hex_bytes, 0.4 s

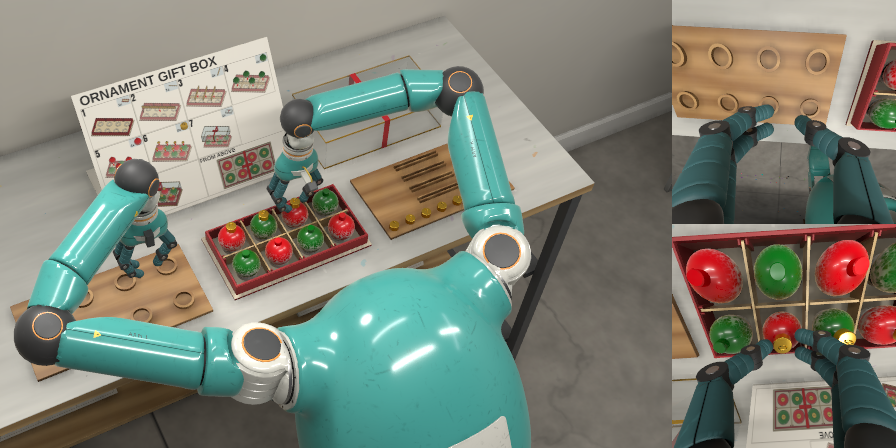R -10 1459 1207, -2 100 -1, -88 -2 -47, 24, tips 0 -21 145, 12 20 146, -12 20 147. L -280 1410 1001, -4 100 -1, 88 4 47, 23, tips 0 21 145, 12 -19 146, -12 -19 147. Base. Camera 1543, 4 79 62, 100 -5 0

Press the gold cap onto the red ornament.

80B7497408008017E4CE4800800800800800800800800800800800800800800800D25800800800800800800800800800800800800
